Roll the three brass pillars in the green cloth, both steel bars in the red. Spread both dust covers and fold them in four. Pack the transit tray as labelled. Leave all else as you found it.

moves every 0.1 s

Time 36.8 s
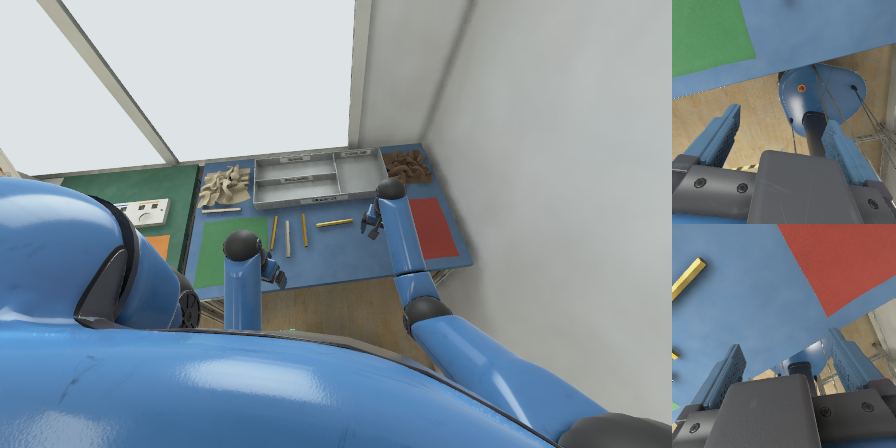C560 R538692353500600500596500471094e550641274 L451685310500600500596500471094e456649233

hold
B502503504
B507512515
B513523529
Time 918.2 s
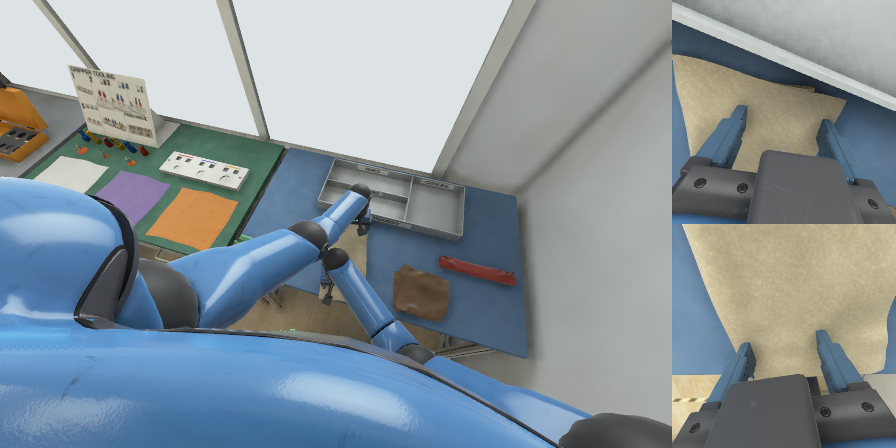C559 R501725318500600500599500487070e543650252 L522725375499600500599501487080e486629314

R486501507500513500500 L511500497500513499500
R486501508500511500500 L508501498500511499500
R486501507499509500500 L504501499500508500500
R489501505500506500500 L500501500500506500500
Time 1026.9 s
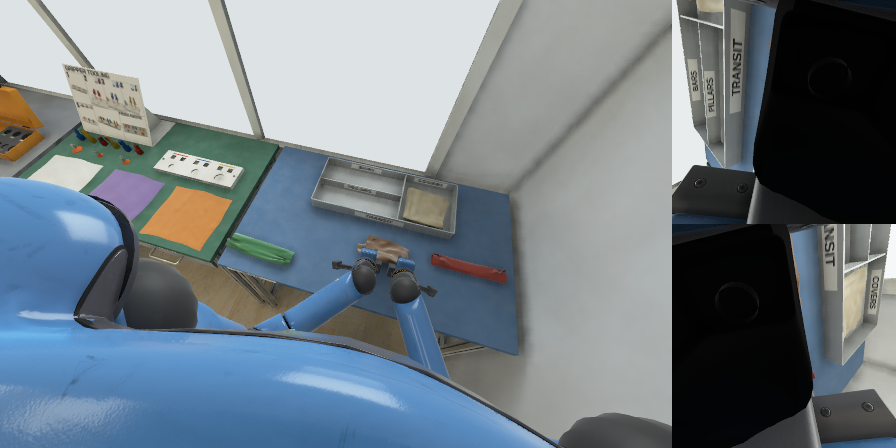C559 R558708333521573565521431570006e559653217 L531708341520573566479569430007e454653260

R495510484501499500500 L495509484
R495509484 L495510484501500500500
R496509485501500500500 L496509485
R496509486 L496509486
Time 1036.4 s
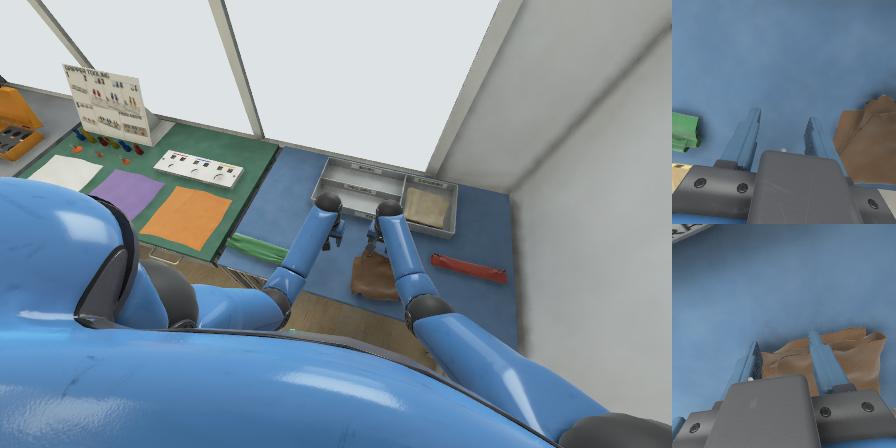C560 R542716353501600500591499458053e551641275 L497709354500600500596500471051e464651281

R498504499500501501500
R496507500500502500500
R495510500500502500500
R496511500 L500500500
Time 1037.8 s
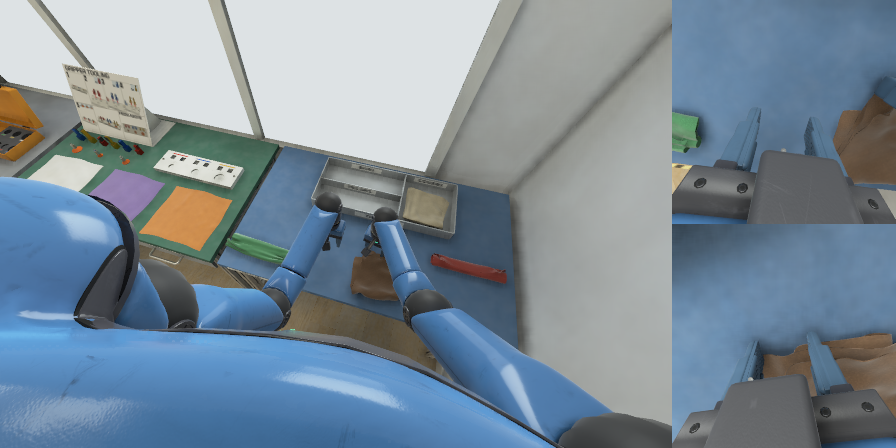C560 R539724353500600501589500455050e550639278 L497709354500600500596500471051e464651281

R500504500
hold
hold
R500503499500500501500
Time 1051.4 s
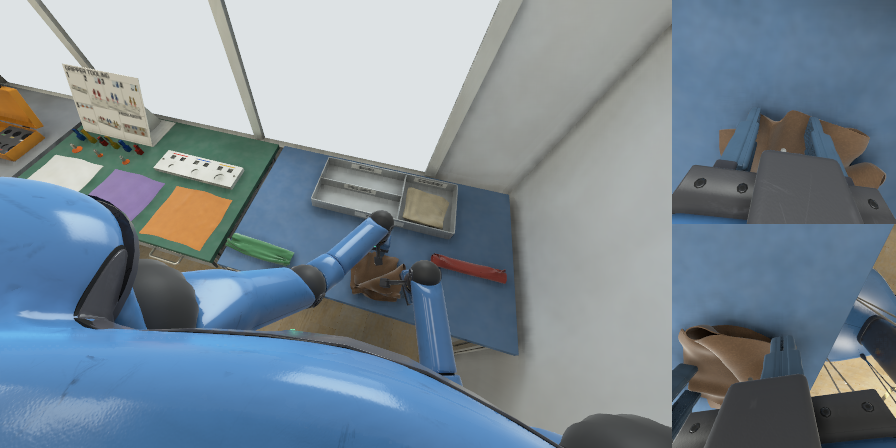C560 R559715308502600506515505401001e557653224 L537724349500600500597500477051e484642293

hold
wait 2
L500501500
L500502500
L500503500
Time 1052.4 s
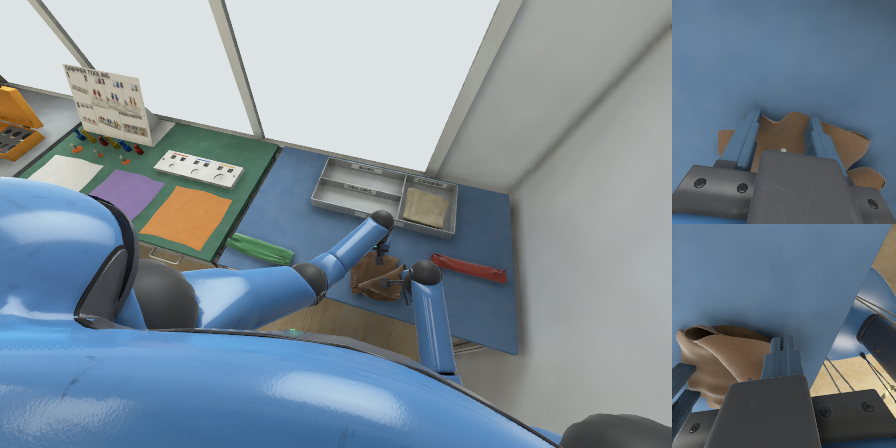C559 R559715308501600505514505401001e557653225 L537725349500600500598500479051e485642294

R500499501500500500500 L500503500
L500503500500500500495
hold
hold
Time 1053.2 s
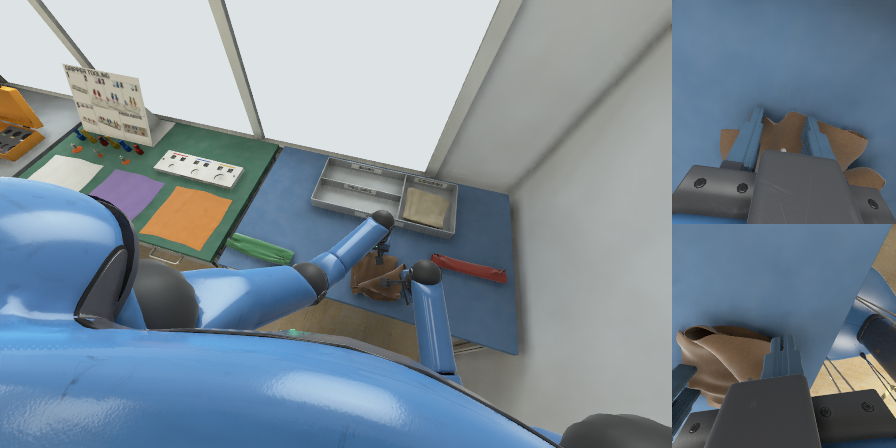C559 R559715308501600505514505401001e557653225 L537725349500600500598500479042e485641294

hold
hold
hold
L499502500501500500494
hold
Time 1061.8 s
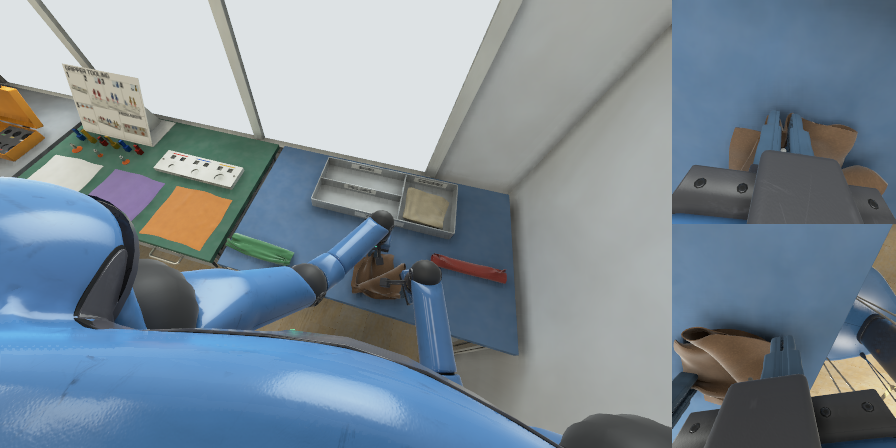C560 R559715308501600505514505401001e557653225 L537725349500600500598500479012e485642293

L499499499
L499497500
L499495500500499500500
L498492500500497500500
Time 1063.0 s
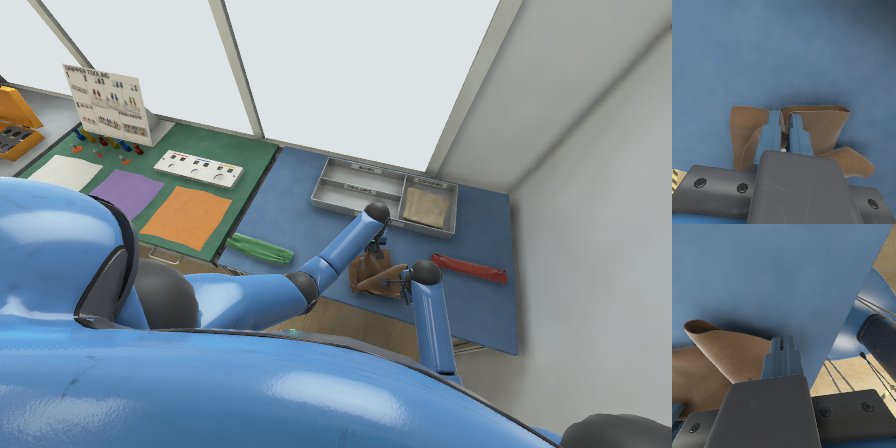C560 R559715308501600505514505401001e557653225 L532714349500600500600500495012e480645289

L498495500500498500500
hold
hold
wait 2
R500499501 L499499501500499500500
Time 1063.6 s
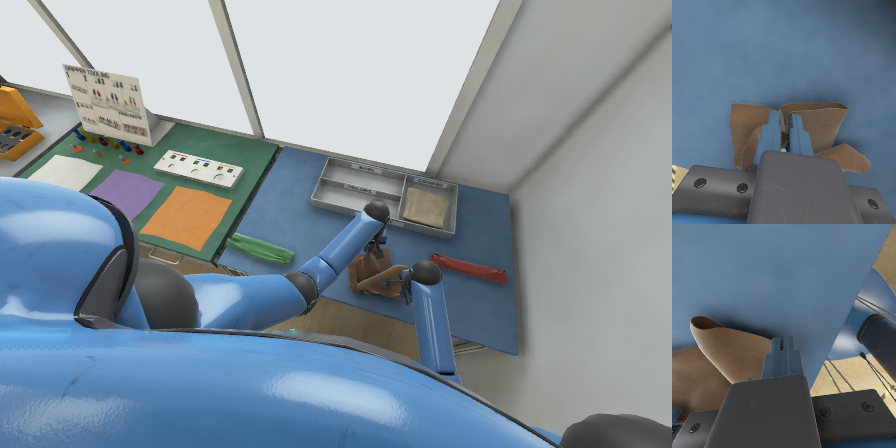C560 R559715308501600505514505401001e557653225 L532713349500600500600500496012e479645289

R501498501500501500500 L498497501500497500500
R501497502500502500500 L495495500500495500500
R501496504501502500500 L492494500501494500500
R502494505501503500500 L490491501502492499500
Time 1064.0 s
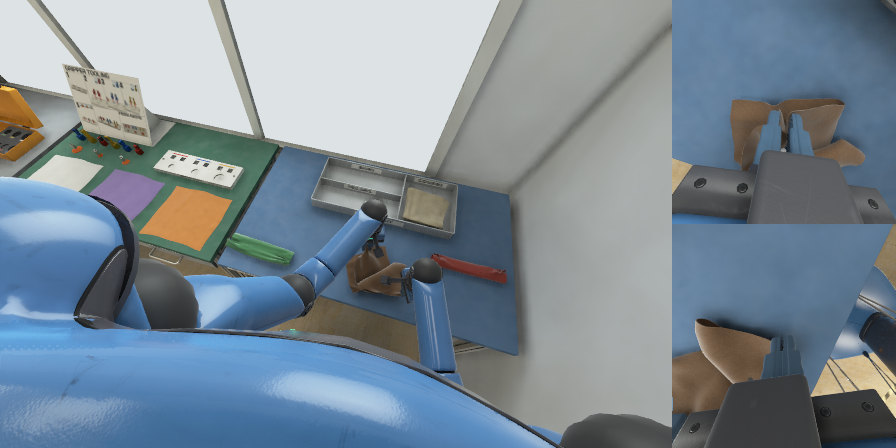C560 R560713309501600506512506401001e557653225 L529711350501600501600499504012e478646288

R502493506501504500500 L489489501501489499500
R502492506501504500500 L488488501501488499500
R503492506500504500500 L487489501502488499500
R503492506500504500500 L487489501502488499500
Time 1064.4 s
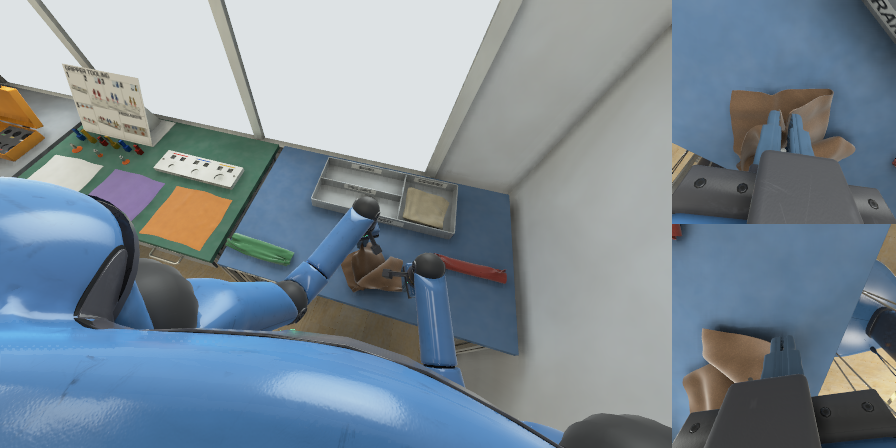C560 R561710312501600507505507400001e557653228 L524705350502600504597497522012e474648285

R502492507501504500500 L486488501501488500500
R502491507501504500500 L486488501502489499500
R503491507501504500500 L487488501502488499500
R503491507502504500500 L487488501502488499500
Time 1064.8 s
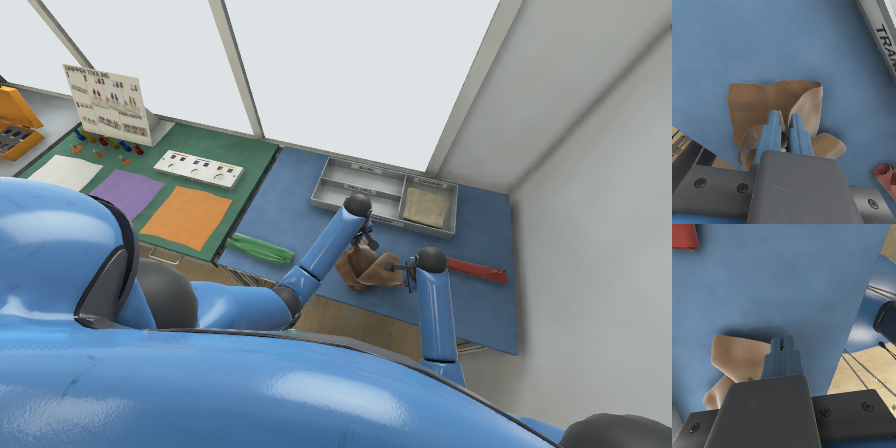C560 R562706315502600508499508400001e557653230 L518700351503600508592494540012e470649282

R503489507503504499500 L487487501503488498500
R503487508504504499500 L487487500503488497500
R503485509505504499500 L488486501504488496500
R504483509506504499500 L488485500505487496500
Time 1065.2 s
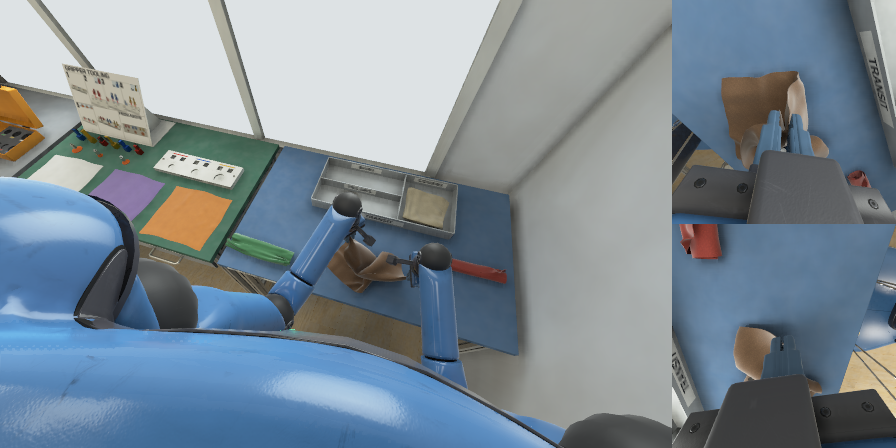C560 R564700319504599515493515401001e557653231 L512694351506599514582487555012e466651278

R504482510507504499500 L488485500506487495500
R504482510508504499500 L488485500506488495500
R504482510508504499500 L488485500506488495500
R504482510507505499500 L488485501506487495500
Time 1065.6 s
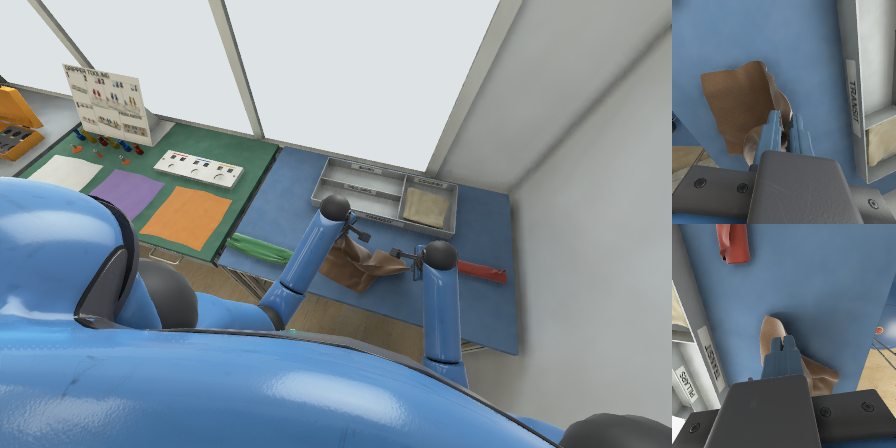C560 R565692323506596526487526404001e557653230 L507687351510596525569475568012e461652272

R504481509507505499500 L487485501506487495500
R504481509507504499500 L488485501506488496500
R504482509507503499500 L490484501506489495500
R504481509508503498500 L491484502506490495500
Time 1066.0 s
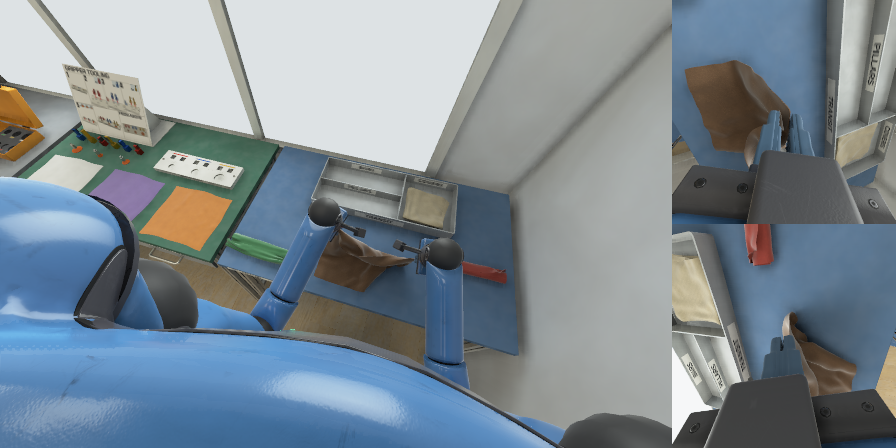C560 R567684327510593535482537409001e557653230 L502680352512593535553464577012e458653266

R504480508508503498500 L492484503506491495500
R504480507507503499500 L494483504505492495500
R504481507507503500500 L496483505505493495500
R504481507507502499500 L497483505506493495500
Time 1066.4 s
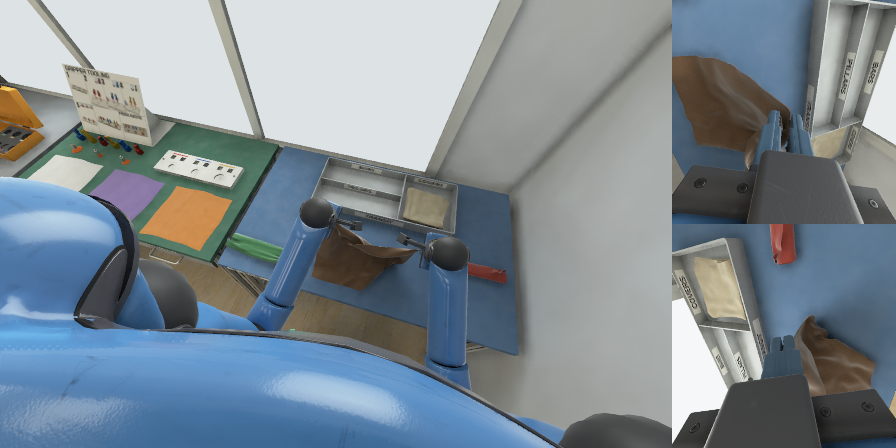C559 R569675330513588545479547414001e558653230 L499673354514588544540454579012e456653264

R504480507507502499500 L496483505506493494500
R504480506507502499500 L496483504505494494500
R504481505507502499500 L497483504505494495500
R503484505506502499500 L497486504505495496500
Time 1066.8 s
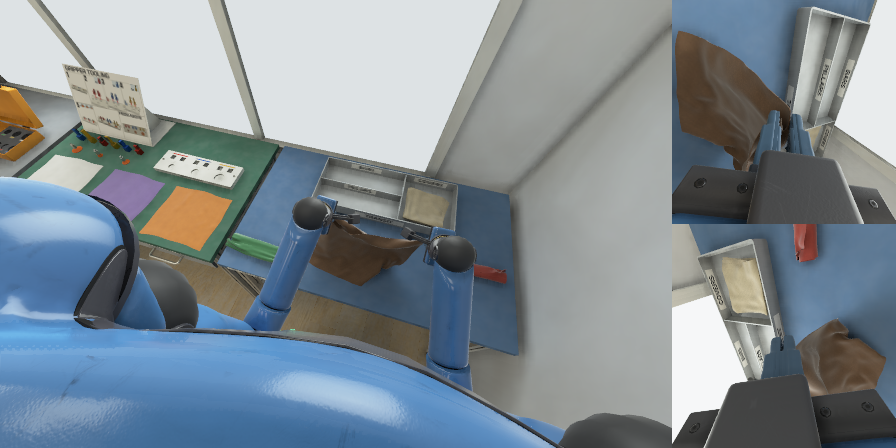C560 R571667333516583554477556420001e558653230 L498666356517583553529445578012e455653262

R502488504504502499500 L498489503504496497500
R502491503503501500500 L498492502502497498500
R501494502502500500500 L499495501501498498500
L500498501501499499500
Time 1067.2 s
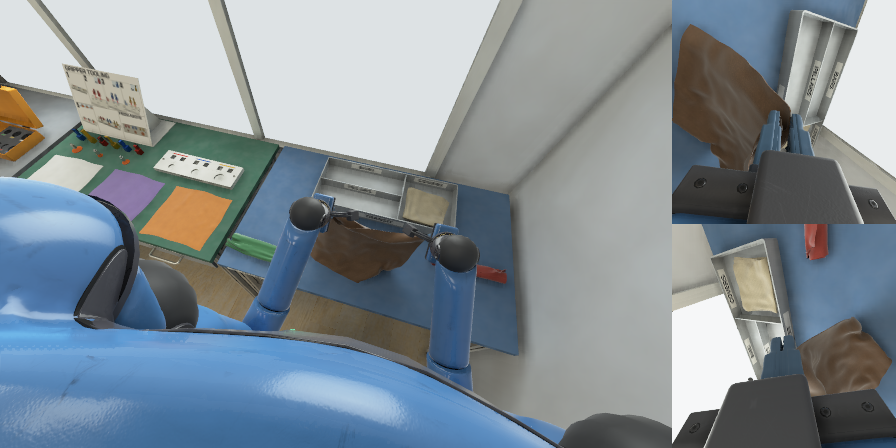C560 R571663334516581556477559423001e557653231 L497663356517581556524441577012e455653261

hold
hold
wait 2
R501498501 L500498501
R501496502501500500500 L500496502501500500500
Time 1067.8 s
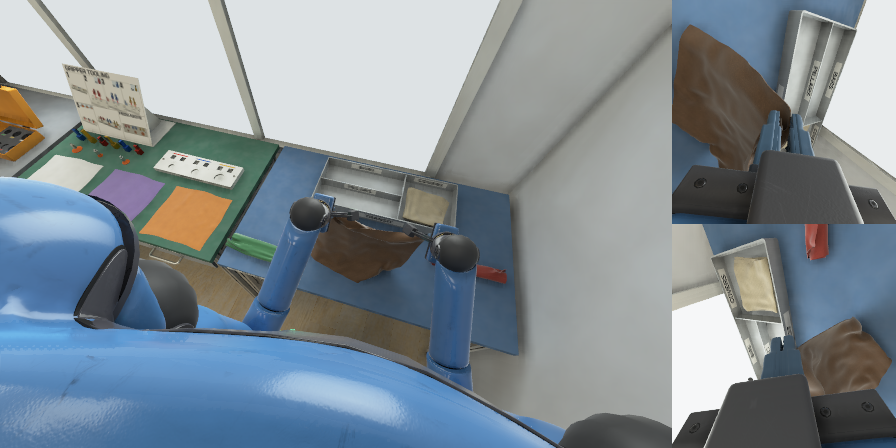C559 R571663334517581556477559423001e558653231 L497663357517581556524441577012e455653261

R502493503502500499500 L500492504502500499500
R503490505503501499500 L500489505503500499500
R504486507504501499500 L501486507504500499500
R504483508505500499500 L502484509505500499500
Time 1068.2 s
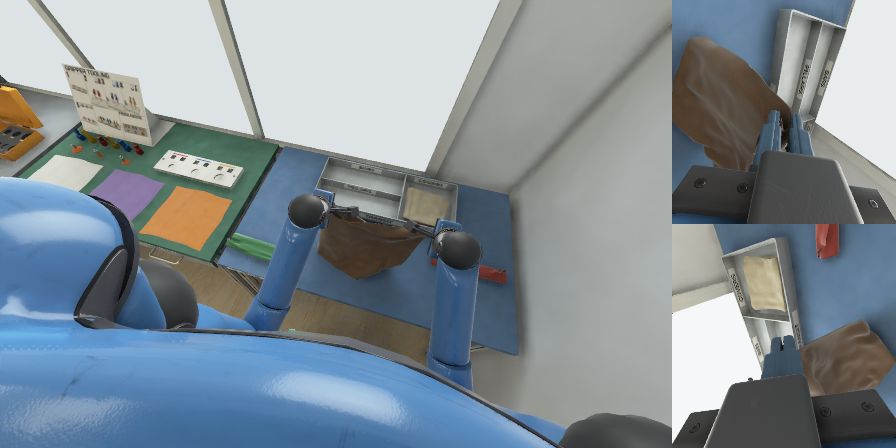C559 R572659337518578560477562425001e558653233 L498658359518578560523438575012e456653263

R505482508505500498500 L501482510505500498500
R505482509505500498500 L501482510505500498500
R505482511505500499500 L502483512505500498500
R505484512505500499500 L503483513505500499500
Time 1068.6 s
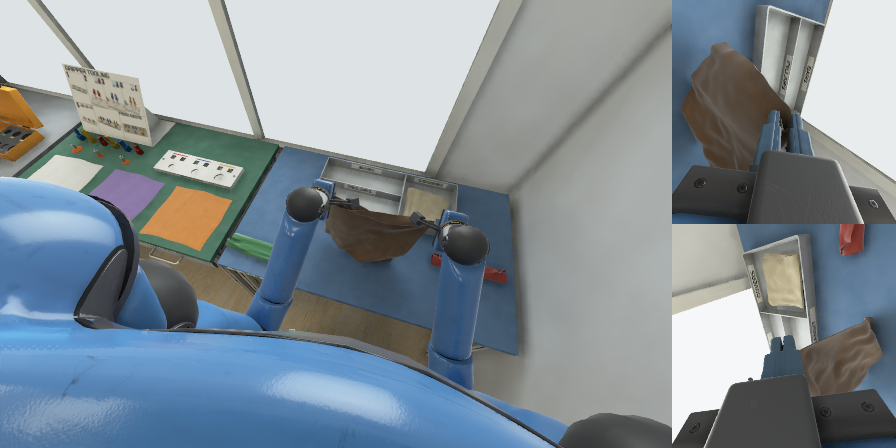C559 R575651341519573565478568430001e558653237 L498651364520573565521431570012e457653266

R505485513505500498500 L503484514505500499500
R506486514505500498500 L504485514505500499500
R506486515505500499500 L504487515504500498500
R505486515505500499500 L504487516504500498500
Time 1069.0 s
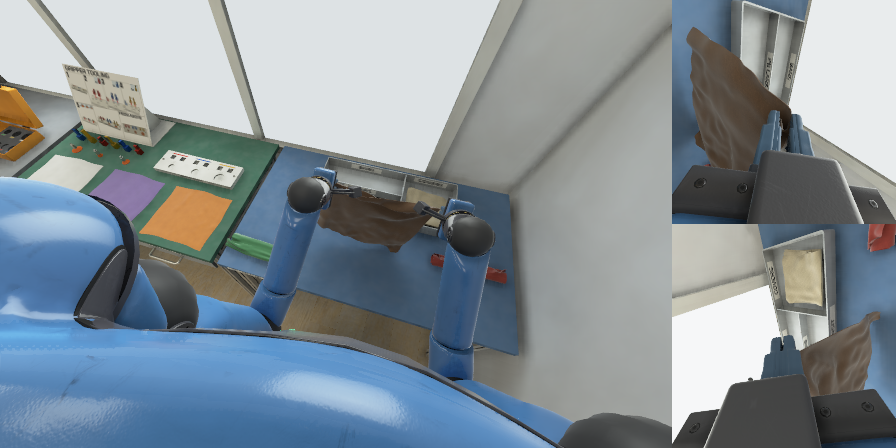C560 R577645347521568571480574435001e559653242 L500644370522568570520426565012e460653271

R505487514504500498500 L504487515505500499500
R505488514504500498500 L504487514504500499500
R505489512504500499500 L503490512503500499500
R504491509 L502492510503500499500
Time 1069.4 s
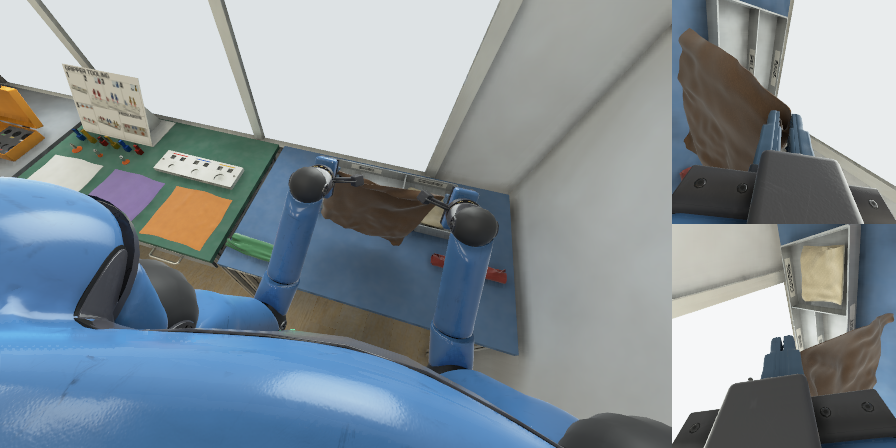C560 R579640353522563575482578440001e559652246 L502639376523563574519423561012e462652276

R502495506502500500500 L502494506
R501496504 L501496503501500500500
L500498501501500500500
hold
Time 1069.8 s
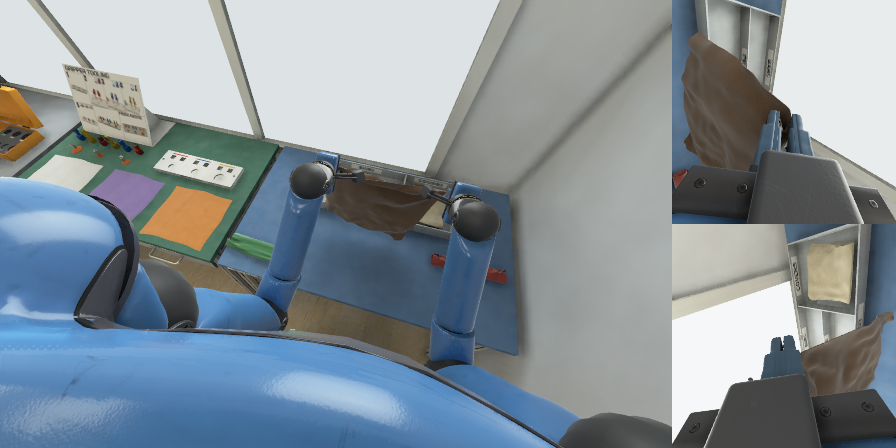C560 R580638355522561576482579441001e560651248 L502637378523561575518421559012e462651278

hold
L500499500
hold
R499500500
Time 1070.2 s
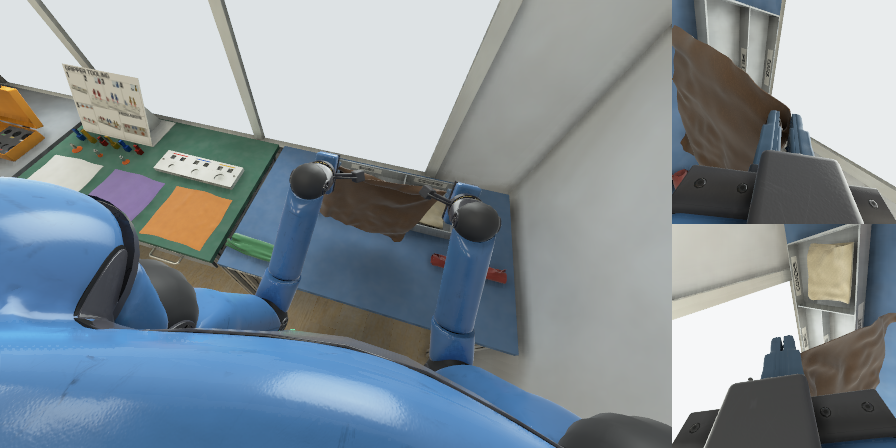C560 R580638355522561576482579441001e560651248 L502637379523561576518421559012e462651278

hold
hold
hold
hold
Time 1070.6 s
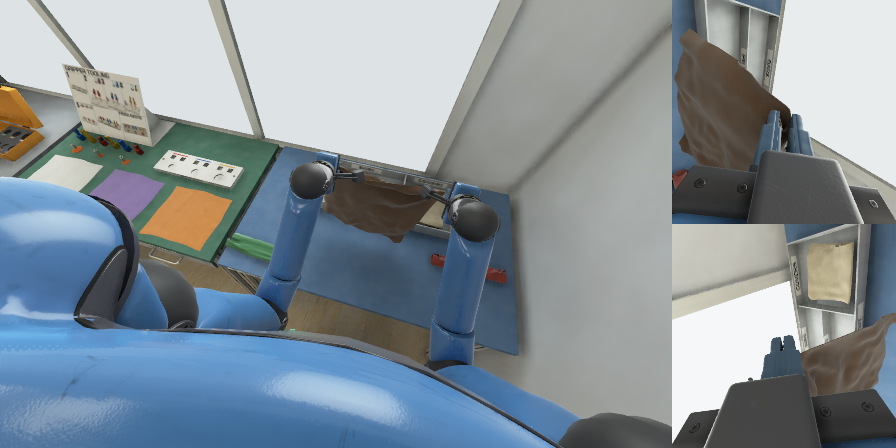C560 R580638355522561576482579441001e560651248 L502637379523561576518421559012e462651278

hold
hold
hold
hold
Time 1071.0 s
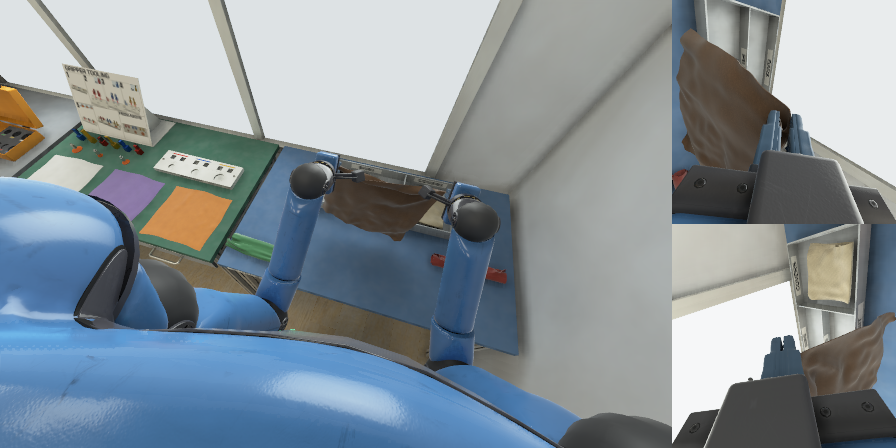C560 R580638355522561576482579441001e560651248 L502637379523561576518421559012e462651278

hold
hold
hold
hold
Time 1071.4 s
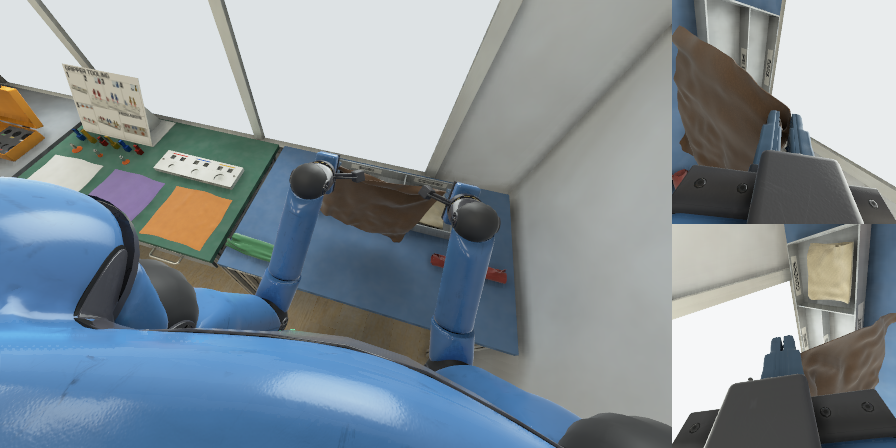C560 R580638355522561576482579441001e560651248 L502637379523561576518421559012e462651278

hold
hold
hold
hold
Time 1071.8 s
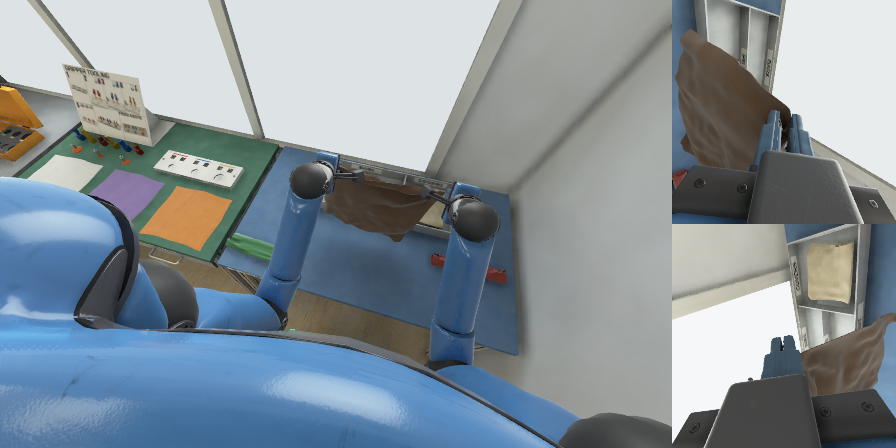C560 R580638355522561576482579441001e560651248 L502637379523561576518421559012e462651278

hold
R501500501 L500500501
R501500502 L501500502
R501500504 L502500505
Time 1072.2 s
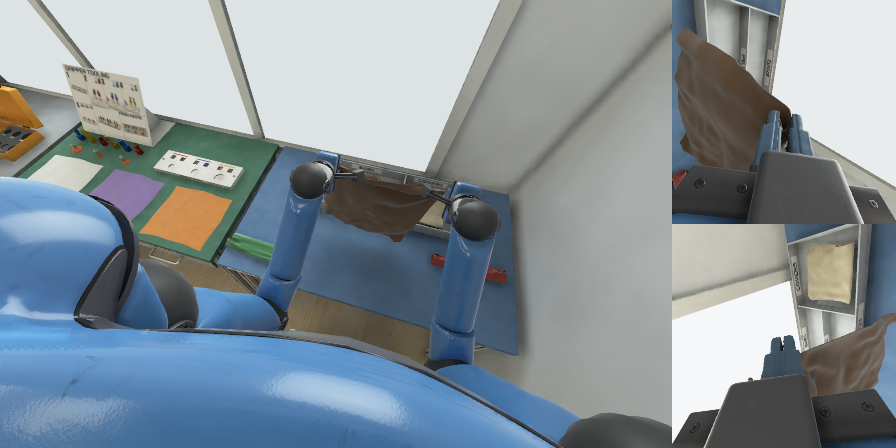C559 R580638356522561576482579441001e560651249 L502637379523561576518421559012e463651278

R502500506 L502501507
R503501509 L502501509
R504502511 L503501510
R504501512 L504501512
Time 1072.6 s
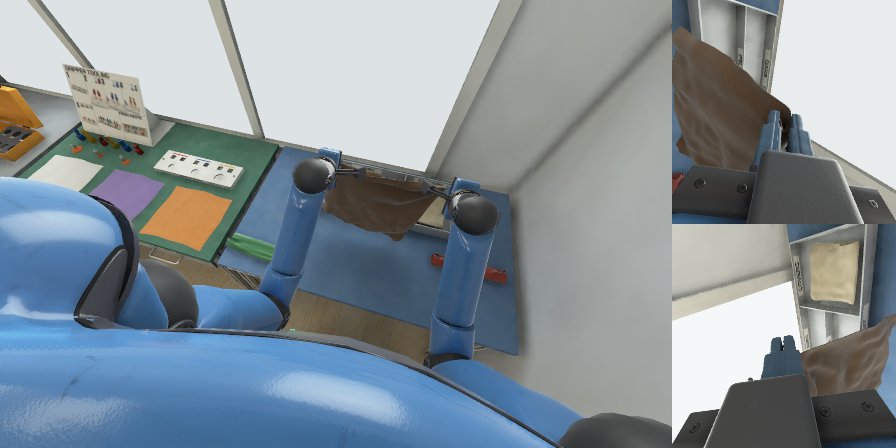C560 R581638359522561576482579441001e560651252 L503638383523561576518421559012e464651281

R504502512 L504502512
R504502511 L503503511
R503502510 L503503510
R502504507 L502503508
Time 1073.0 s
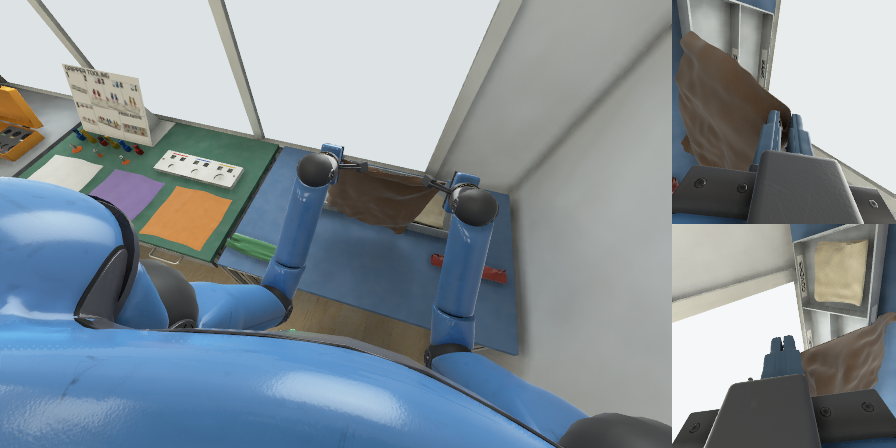C560 R583640364522562576482579441001e561649255 L505639388523561576518421559012e465650284

R502506505499500500500 L502506505499500500500
R501508503 L501508502
R500509501 L500509500499500500500
R499510499499500500500 L500510499499500500500
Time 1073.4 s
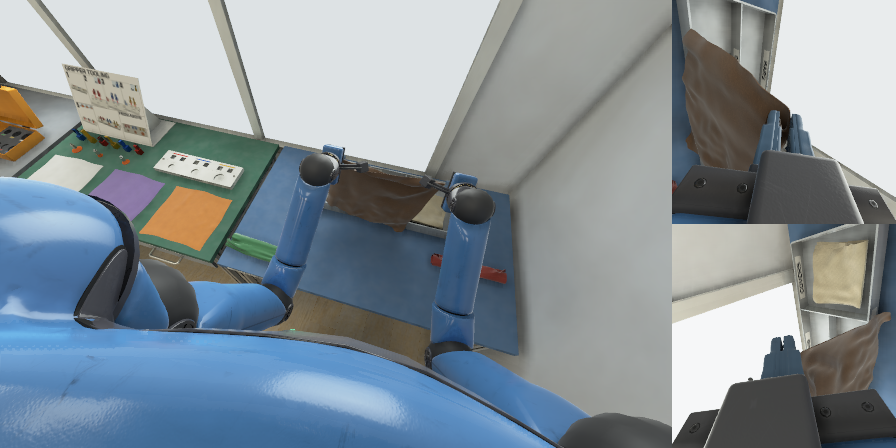C560 R583643366522562575482578441001e561649255 L505643390523562575518422560012e465650284

R499510497 L500510498499500501500
R499510495499500501500 L499510495498500501500
R498509493498500501500 L498509493
R497507490498500500500 L497507490498500500500
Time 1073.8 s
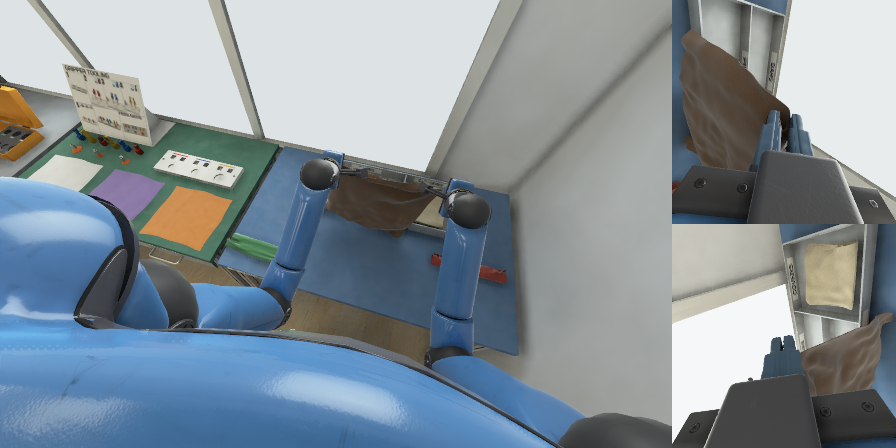C560 R583648364522564573481577439001e561650253 L505647388522564573519423561012e464650282

R496507487498500500500 L496507487
R495506484498500501500 L495506484498500501500
R494505482498500501500 L494505482497500501500
R494505481497500501500 L494505481497500501500
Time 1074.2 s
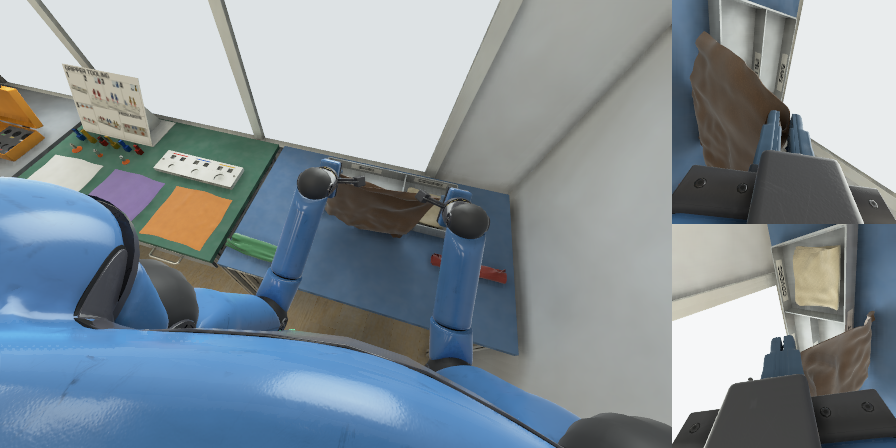C560 R581651358521567571480575436001e560652247 L503650381522567571520426564012e462652277

R495505481 L494505481498500501500
R494506481498500501500 L494506480498500501500
R494507480497500501500 L493507480497500501500
R494507479497500500500 L493507480497500501500
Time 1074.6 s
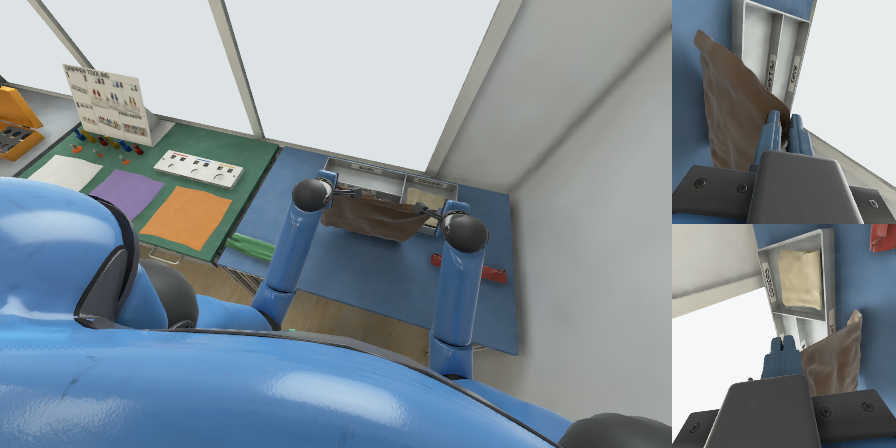C560 R578653349520570569479572434001e559653240 L500653373521570569521428567012e459653270

R493508479497500500500 L494508479
R493509478497500501500 L494509478498500500500
R494509478498500501500 L493509478497500501500
R494510478498500501500 L493510478496500501500
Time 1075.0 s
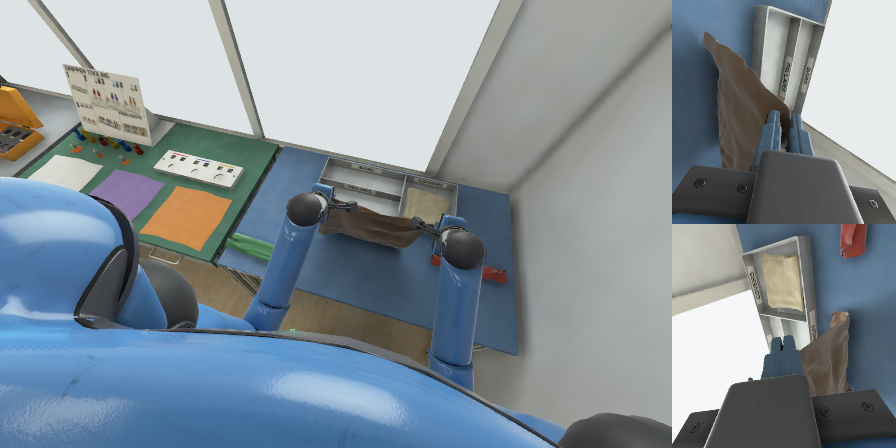C560 R575657339519572566479569431001e558653231 L497657363520572566522431569012e455653262

R493511478497500501500 L493511478497500501500
R493513479496500501500 L493512479497500501500
R494512481497500501500 L494512481497500501500
R497508488 L497508488
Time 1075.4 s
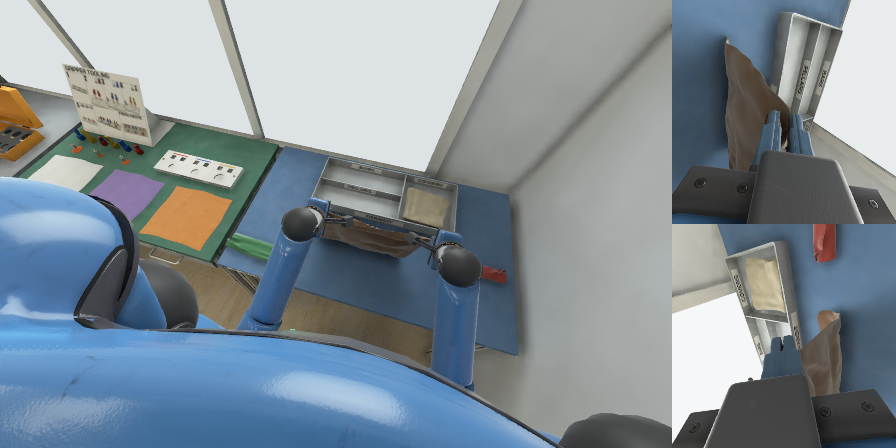C559 R572662330518576563478565428001e557653222 L494662354519576563522435572012e451653253

R499503496499500500500 L499503496499500500500
hold
hold
hold
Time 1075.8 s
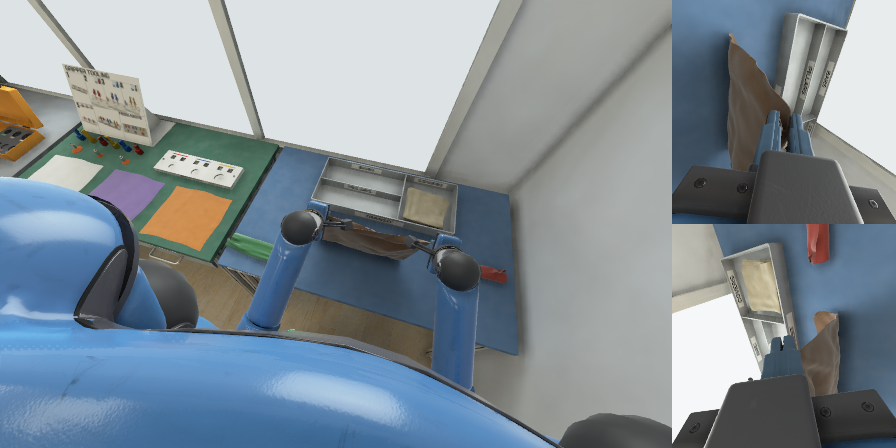C560 R572663329518576562478565427001e557653221 L494663353519576562522435573012e450653252

hold
hold
hold
hold
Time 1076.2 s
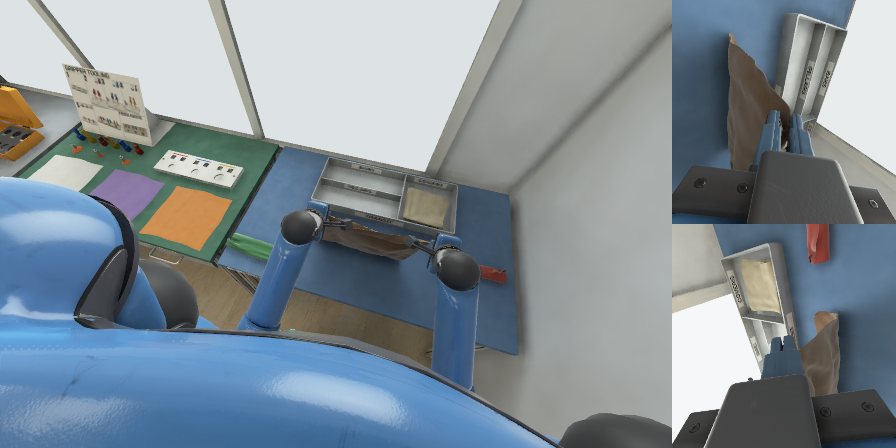C559 R572663329518576562478565427001e557653221 L494663353519576562522435573012e450653253

R497507491498500501500 L497507491498500501500
R495514482497500501500 L495514482497500501500
R494516479497500501500 L494516479497500501500
R493516478496500501500 L493516478496500501500
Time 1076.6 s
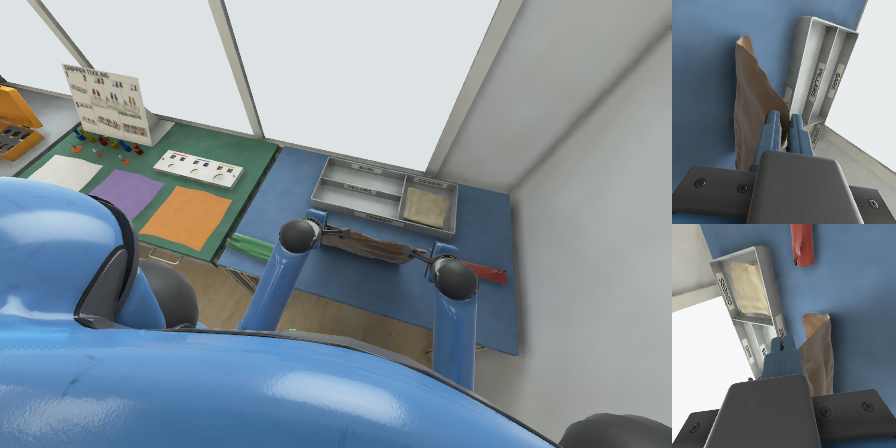C560 R570668323517579559477562425001e557652214 L492667347518579559523438575012e447652247

R493518479496500501500 L493518479496500501500
R494520482496500501500 L494520482496500501500
R495521484496500502500 L495521484496500501500
R495521484496500502500 L495521484496500501500
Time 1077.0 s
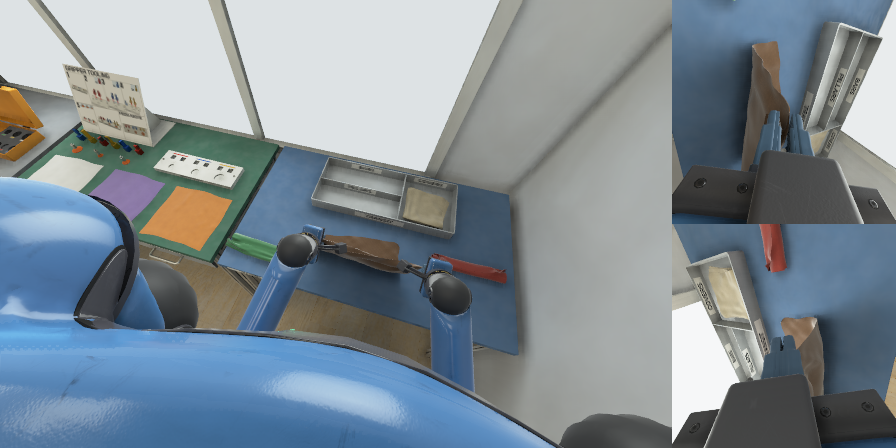C559 R568677315516582555476557421001e557651206 L490676339517582554524443579012e443650240

R495521484496500501500 L495521484496500501500
R495521484496500501500 L495521483496500502500
R495521484496500501500 L496521484496500502500
R496522486496500501500 L496522486496500501500
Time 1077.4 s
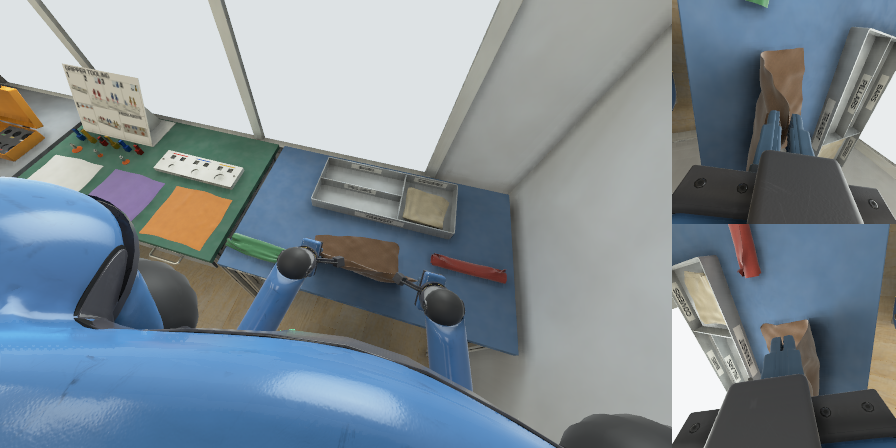C559 R566686308515586550475552418001e558649200 L488685332515586549525448582012e439648235

R496523488496500502500 L496522488496500501500
R496522489496500502500 L496522489496500501500
R497522489496500501500 L497522489496500501500
R497522489496500501500 L497522489496500501500
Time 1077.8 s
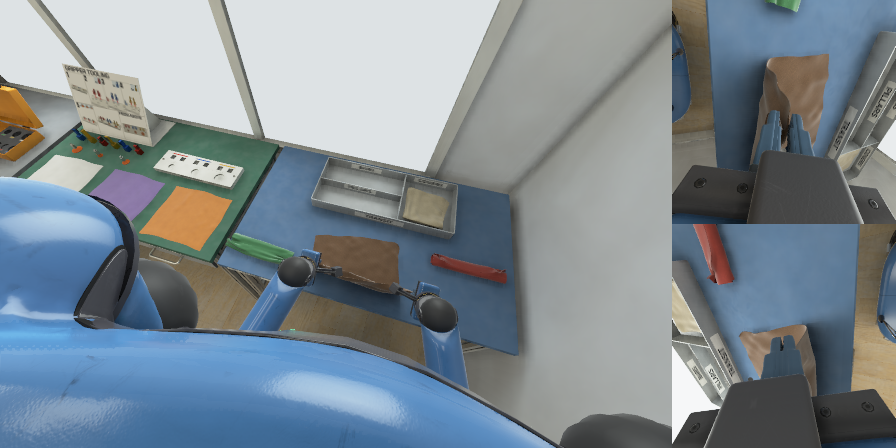C560 R564696303513589544474546415001e558648197 L486695326513589544526454585012e437647232

R497521490495500501500 L497522490495500501500
R497521491495500501500 L497521492495500501500
R498520493496500501500 L498520493496500501500
R498519493496500502500 L498519493496500501500
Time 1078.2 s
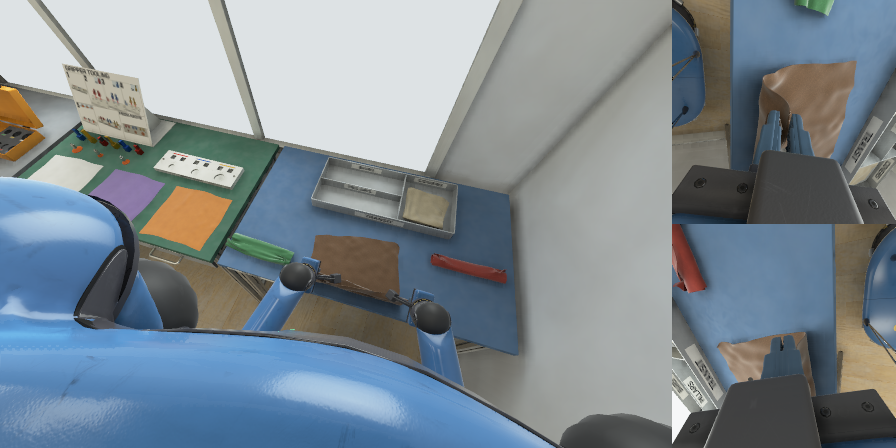C559 R563706299511592538474540412001e558648197 L485705323512592538527460588012e437647231

R498518494496500502500 L498518493496500502500
R498517494496500501500 L498517494496500502500
R498516495496500501500 L499516495496500501500
R499515496496500501500 L499515496496500501500
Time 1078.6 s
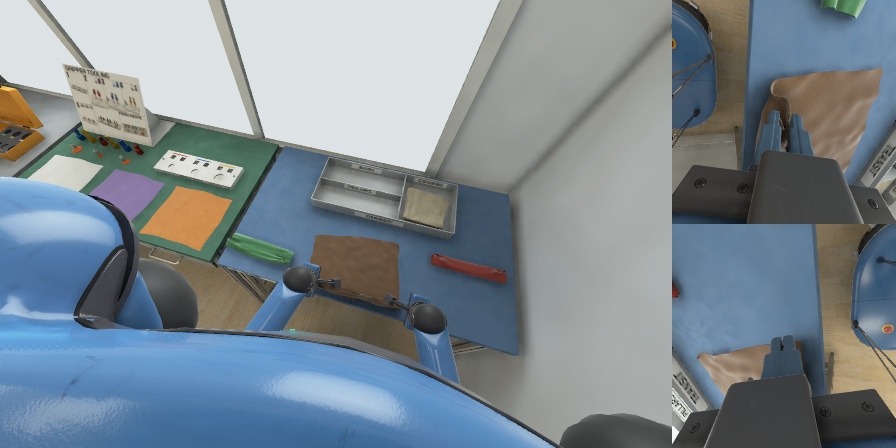C559 R562713296509594532473534410001e558648198 L484713320510594532528466590012e438648233

R499514497496500501500 L499514496496500501500
R499513497496500502500 L499513497496500501500
R499512497496500502500 L499512498496500501500
R499510498497500501500 L499511498497500501500
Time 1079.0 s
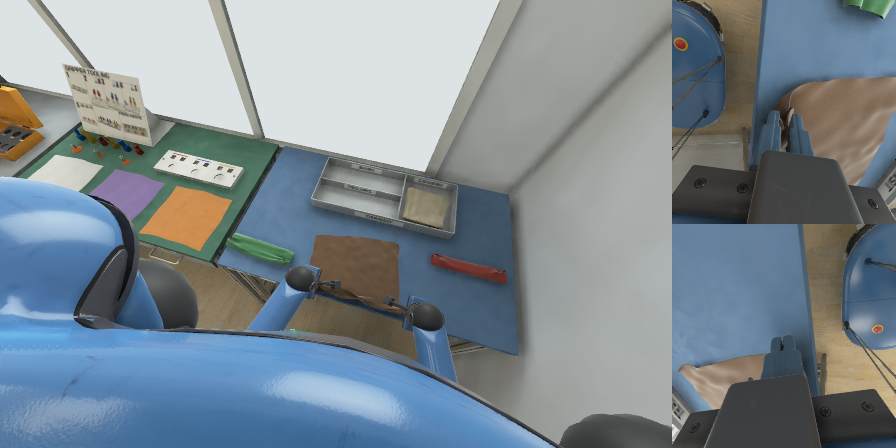C560 R561719295507596527472528408001e558649201 L484719319508596527528472592012e440649235

R500509498497500500500 L499508498498500501500
R500507499 L500506499498500501500
R500504499499500501500 L500504500
R500502499499500501500 L500503500499500500500
